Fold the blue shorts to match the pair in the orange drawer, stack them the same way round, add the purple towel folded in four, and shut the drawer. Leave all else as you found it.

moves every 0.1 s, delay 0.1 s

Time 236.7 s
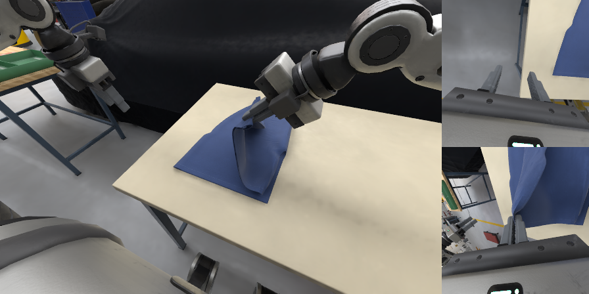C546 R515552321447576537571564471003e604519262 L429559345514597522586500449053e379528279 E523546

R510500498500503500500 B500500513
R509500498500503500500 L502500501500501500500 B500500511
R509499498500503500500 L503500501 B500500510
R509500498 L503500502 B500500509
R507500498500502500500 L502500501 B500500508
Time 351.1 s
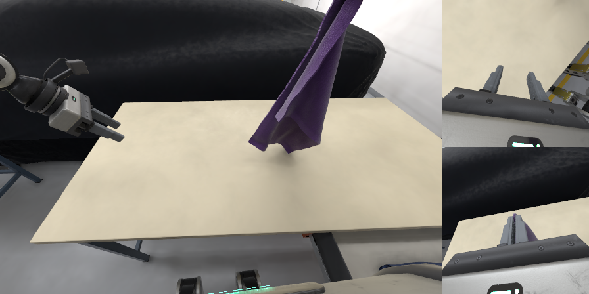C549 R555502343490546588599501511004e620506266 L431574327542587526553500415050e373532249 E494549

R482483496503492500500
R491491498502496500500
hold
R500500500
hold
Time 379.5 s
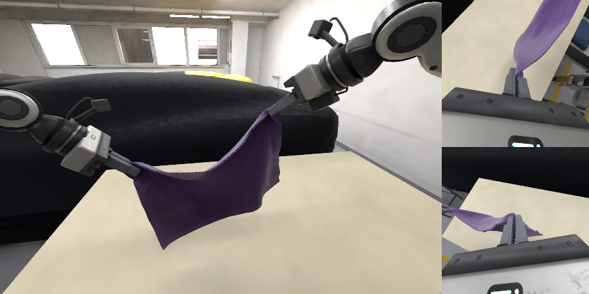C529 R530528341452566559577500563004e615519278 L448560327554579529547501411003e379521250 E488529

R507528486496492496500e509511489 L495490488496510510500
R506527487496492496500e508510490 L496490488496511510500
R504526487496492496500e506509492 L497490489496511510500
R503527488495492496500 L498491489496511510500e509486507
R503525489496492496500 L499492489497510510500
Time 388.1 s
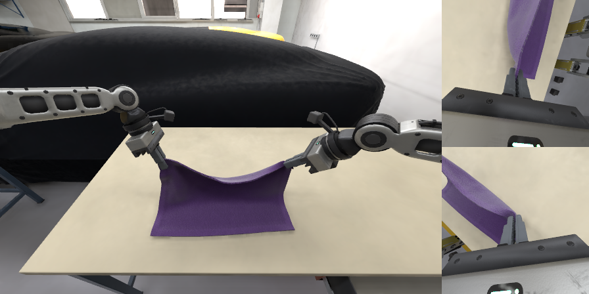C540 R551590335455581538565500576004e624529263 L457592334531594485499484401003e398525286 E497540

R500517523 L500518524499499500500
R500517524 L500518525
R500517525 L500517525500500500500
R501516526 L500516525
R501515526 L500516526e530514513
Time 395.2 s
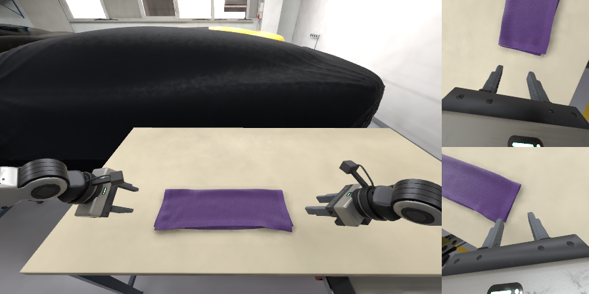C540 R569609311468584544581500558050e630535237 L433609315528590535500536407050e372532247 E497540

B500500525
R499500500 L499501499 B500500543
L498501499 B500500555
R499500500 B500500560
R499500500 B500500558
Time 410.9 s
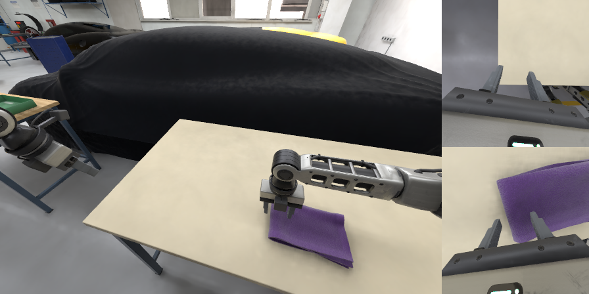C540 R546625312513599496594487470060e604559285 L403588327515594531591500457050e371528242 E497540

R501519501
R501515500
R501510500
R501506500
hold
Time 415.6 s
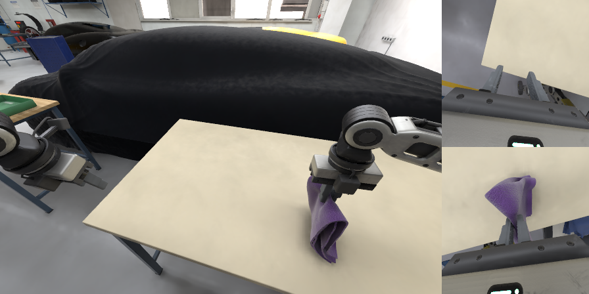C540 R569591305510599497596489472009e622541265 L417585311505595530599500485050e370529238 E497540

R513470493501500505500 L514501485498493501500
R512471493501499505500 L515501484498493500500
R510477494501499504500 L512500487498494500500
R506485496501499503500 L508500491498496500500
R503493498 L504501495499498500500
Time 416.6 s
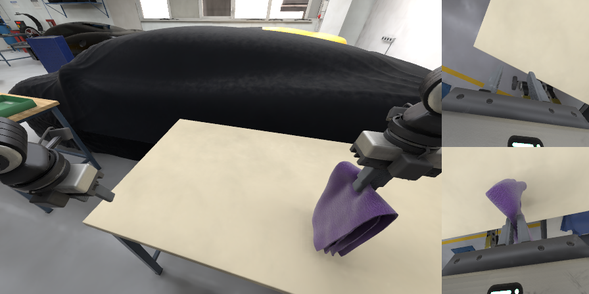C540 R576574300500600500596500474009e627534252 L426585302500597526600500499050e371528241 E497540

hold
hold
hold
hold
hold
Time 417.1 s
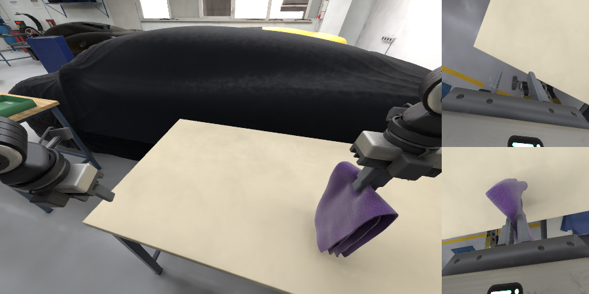C540 R576574300500600500596500474009e627534252 L426585302500597526600500499050e371528241 E497540

hold
hold
hold
hold
hold
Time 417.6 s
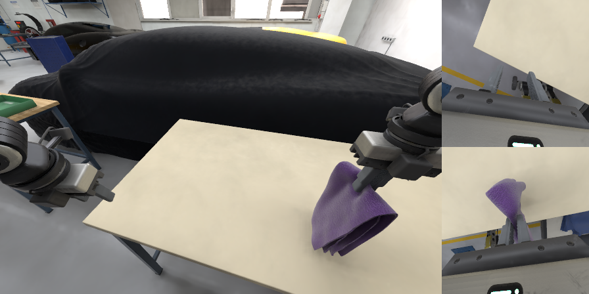C540 R576574300500600500596500474009e627534252 L426585302500597526600500499050e371528241 E497540

hold
hold
hold
hold
hold
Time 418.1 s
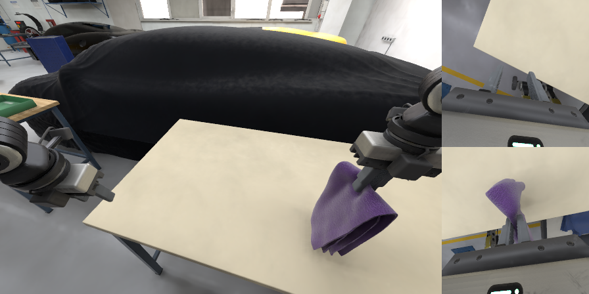C540 R576574300500600500596500474009e627534252 L426585302500597526600500499050e371528241 E497540

hold
hold
hold
hold
hold
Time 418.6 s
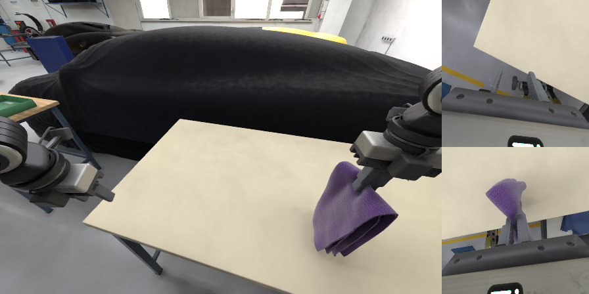C540 R576574300500600500596500474009e627534252 L426585302500597526600500499050e371528241 E497540

hold
hold
hold
hold
hold
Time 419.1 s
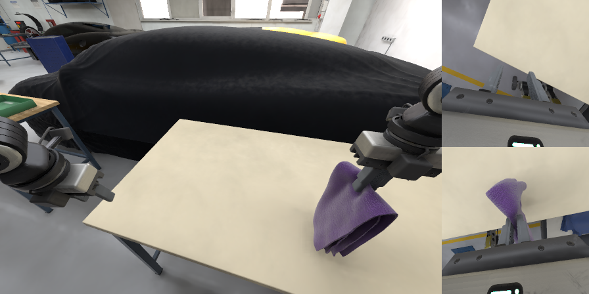C540 R576574300500600500596500474009e627534252 L426585302500597526600500499050e371528241 E497540

hold
hold
hold
hold
hold
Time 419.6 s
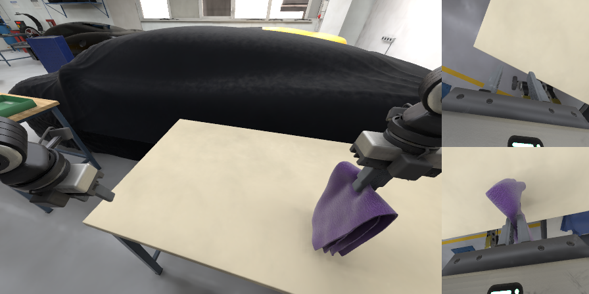C540 R576574300500600500596500474009e627534252 L426585302500597526600500499050e371528241 E497540

hold
hold
B494500500
B485500500
R500499499 B473500500
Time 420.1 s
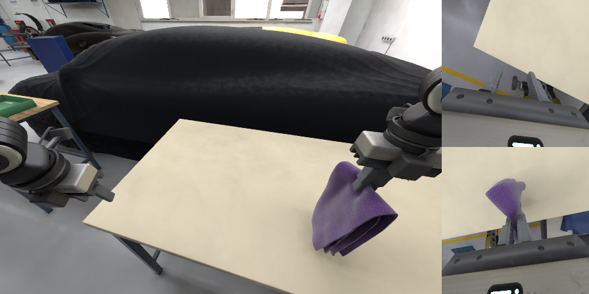C540 R576574300500600499596499474009e627534251 L426585302500597526600500499050e371528241 E497540

R500499498501500501500 B463500500
R500499499 B454500501
B447500501
B441500500
B436500500
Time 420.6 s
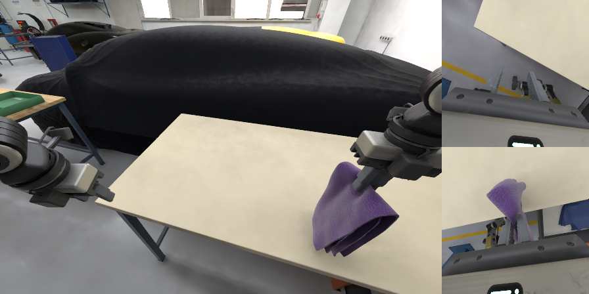C540 R576574300500600500596500474009e628534251 L426585302500597526600500499050e371528241 E497540

B434500501
B433500501
B435500501
B438500500
B443500500
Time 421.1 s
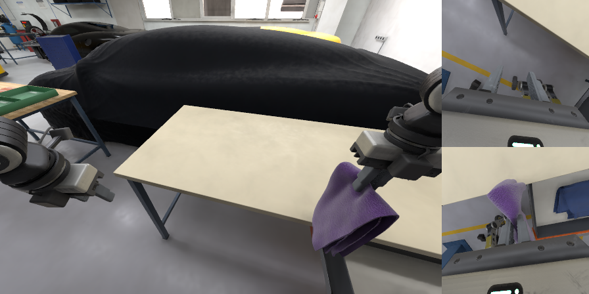C540 R576574300500600500596500474009e628534252 L426585302500597526600500499050e371528241 E497540

B449500500
B458500501
B467500501
B477500500
B488500500
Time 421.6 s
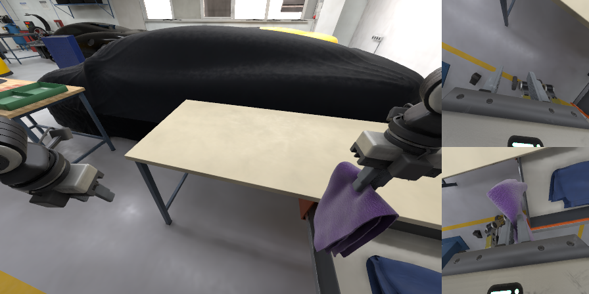C540 R576574300500600500596500474009e628534252 L426585302500597526600500499050e371528242 E497540

B496500502
B496500509
B491500518
B484499528
R499499499 B478499537
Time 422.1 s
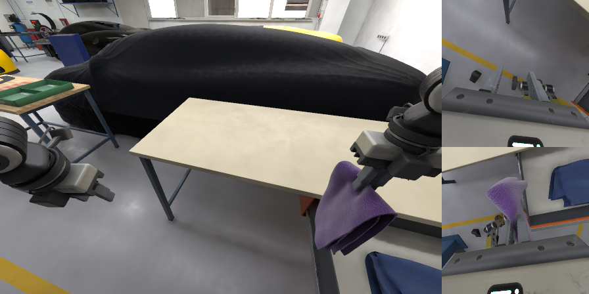C540 R576574300500600500596500474009e627534251 L426585302500597526600500499050e371528241 E497540

L500500499 B474499545
B470499553
R499499500500499500500 L499500499 B466498560
B463498567
B460497572
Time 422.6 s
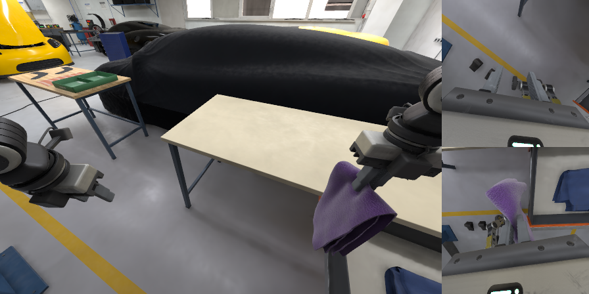C540 R576574300500600500596500474009e628534252 L426585302500597526600500499050e371528241 E497540

B458497575
B456497578
R500500500 B456497580
B455497581
L500500500 B455496581
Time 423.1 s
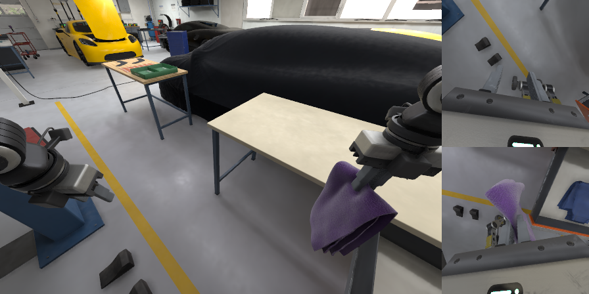C540 R576573301500600500596500474009e628534252 L426585302500597526600500499050e371528241 E497540

B456496579
B458497576
B461498571
R500500500 B464498567
B466498561
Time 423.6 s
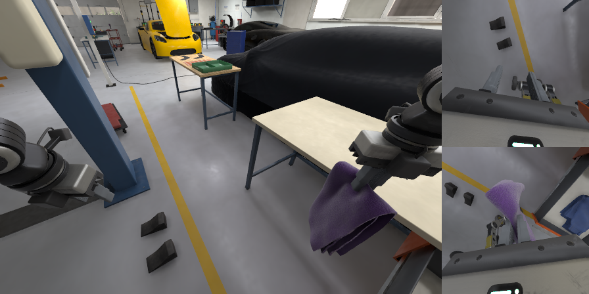C540 R576574301500600500596500474009e627534253 L426585302500597526600500499050e371528241 E497540

B470498554
B474499546
L501500501 B479499537
R501500500 B484500528
B490500519
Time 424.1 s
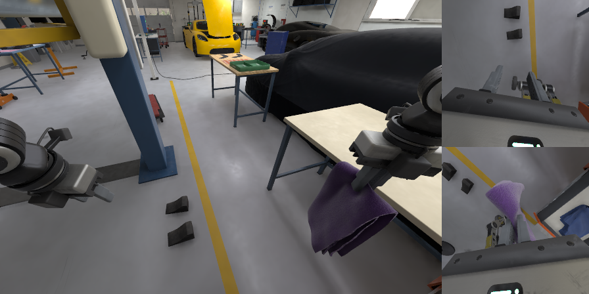C540 R576574301500600500596500474009e628534252 L426585302500597526600500499050e371528241 E497540

B495500510
L501501502 B495500503
L501500501 B488500500
B476500499
R500499497 B463500500
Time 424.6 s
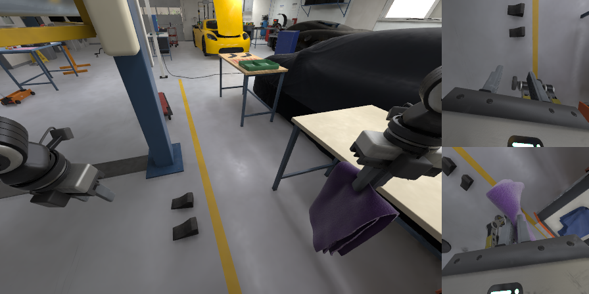C541 R576574300500600500596500474009e627534251 L426586302500597526600500499050e371528241 E497540

B452500500
B445500500
B439500500
L500500500 B436500500
B436500500
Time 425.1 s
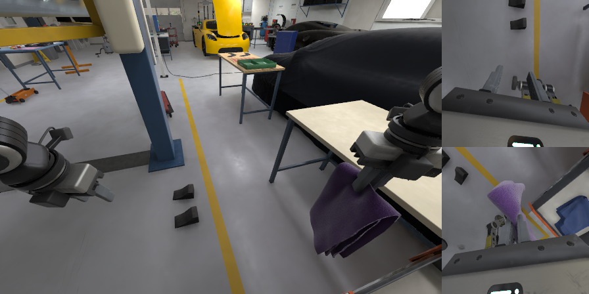C540 R576574300500600500596500474009e628534251 L426585302500597526600500499050e371528241 E497540

B438500499
B442500499
B449500500
B458500500
B469500500
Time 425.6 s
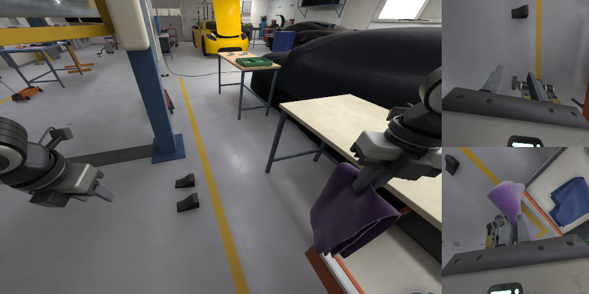C540 R576574300500600500596500474009e627534252 L426585302500597526600500499050e371528242 E497540

B480500500
hold
B501500495
B506500487
B509500477
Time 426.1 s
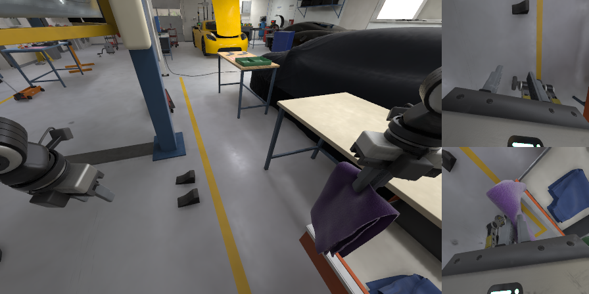C540 R576574300500600500596500474009e628534252 L426585302500597526600500499050e371528241 E497540

B512500467
R501500500 B515499458
L501500501 B518499450
L501500501 B521499443
R500500500500501500500 B523499437
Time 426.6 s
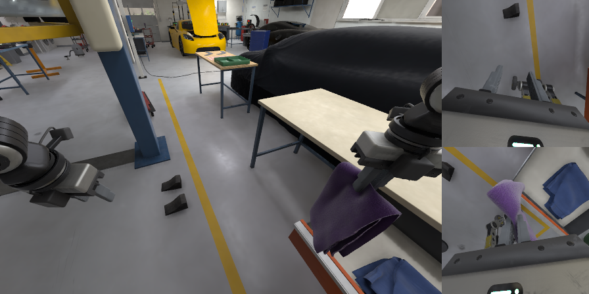C540 R577574300500600500597500474009e628534251 L426585302500597526600500499050e371528242 E497540

R500500500 B525498431
B527498426
L501500500 B529498423
B529498421
B529498420
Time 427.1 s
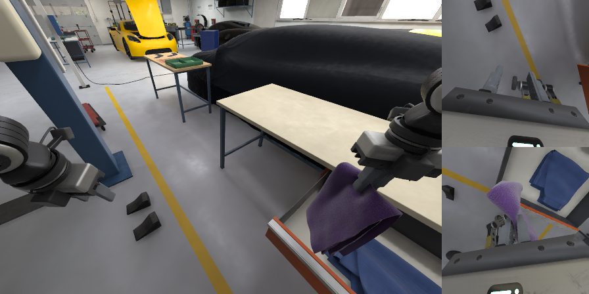C540 R577574300500600500597500474009e628534251 L426585302500597526600500499050e371528242 E497540

R501500499 B530498419
B530498421
B528498423
R500500500500501500500 B527498427
B525498432
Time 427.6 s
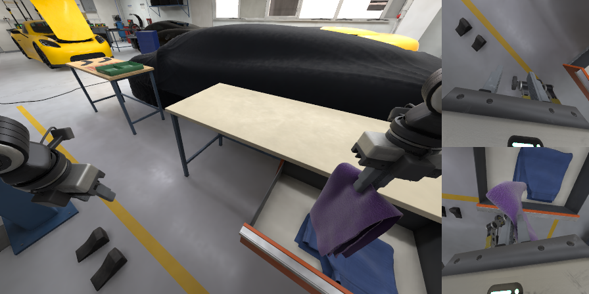C540 R577574300500600500597500474009e628534251 L426586302500597526600500499050e371528242 E497540

B523498437
B520499444
B518499451
R499499500 B515499460
B512500469
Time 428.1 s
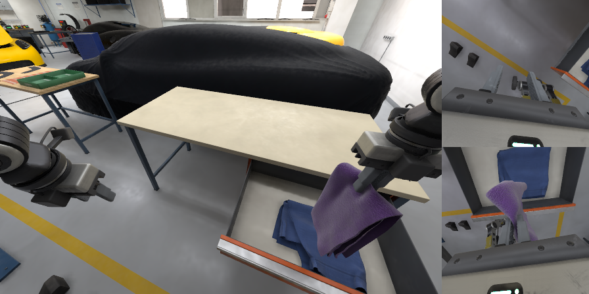C540 R577574300500600500596500473009e628534251 L426585302500597526600500499050e371528242 E497540

B508500478
L499500499 B504500487
R499500500 L499500499
hold
hold
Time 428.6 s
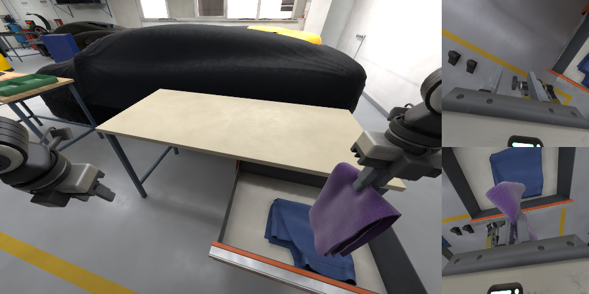C540 R576574300500600500596500473009e627534251 L426585302500597526600500499050e371528241 E497540

hold
hold
hold
E486506
E458516
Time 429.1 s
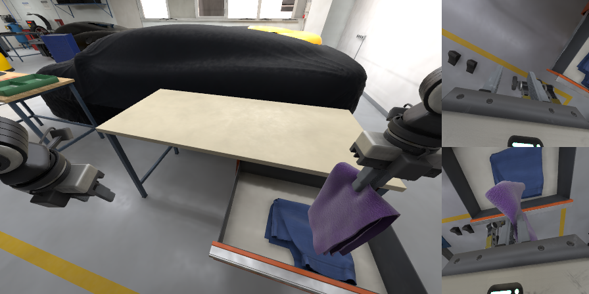C540 R576574300500600500596500473009e628534252 L426585302500597526600500499050e371528241 E497540

E425527
E402535
E397537
E414531
E446519
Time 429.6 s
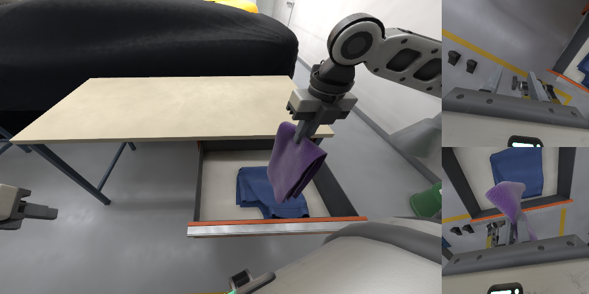C548 R545571324500600500599500510009e611531298 L404583272491597524593500536050e375525195 E475548

hold
hold
hold
hold
hold
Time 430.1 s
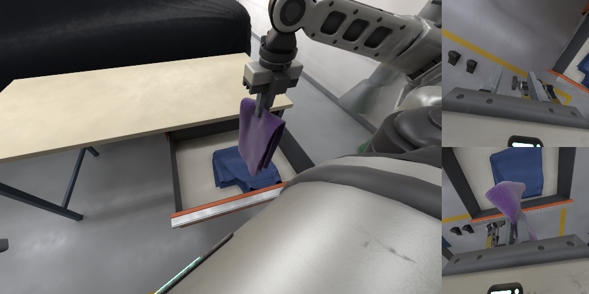C552 R527570332500600500596500528009e596530318 L398581254486597522585500552050e384524173 E465552

hold
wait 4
R505504505
R512509512
R519514519
R523517523500501499500
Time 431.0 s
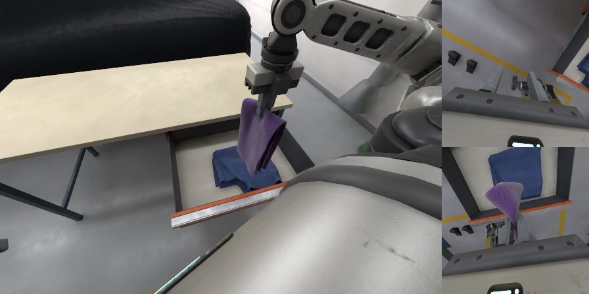C552 R529572334500600500596500528009e598530316 L398581254486597522585500552050e384524173 E465552

R525520525
R525520525501501499500
R526520525
R525521525
R525522524501501499500
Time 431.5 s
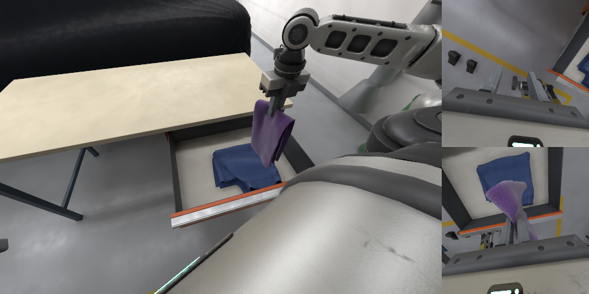C552 R542582348501600500596499528009e603528310 L398581254486597522585500552050e384524173 E464552

R524523523
R523525521501501498500
R522528520
R520531516500500498500
R518533513501500498500
